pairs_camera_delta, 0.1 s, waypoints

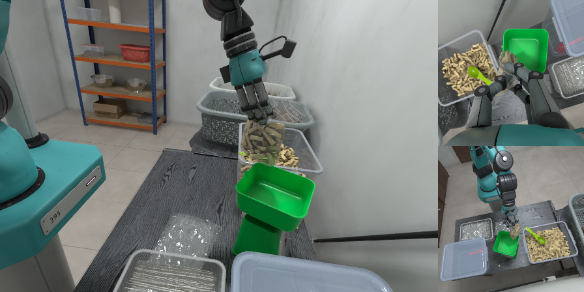R 89 -62 453, 36 88 30, -41 44 -80, 0, tips 0 -6 121, 19 -3 121, 0 8 126, -19 -4 121. Camera 1216, 10 -88 -46

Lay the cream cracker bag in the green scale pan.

position x=+33 y=+24 z=-32 rotation rx=-0.2 ry=+4.5 rz=+2.0 thumb thumb_x=+0 thumb_y=+14 thumb_z=-7 index index_x=+0 index_y=-3 index_z=-2 middle middle_x=+0 middle_y=-16 middle_z=-7 ring ring_x=+0 ring_y=-3 ring_z=-2
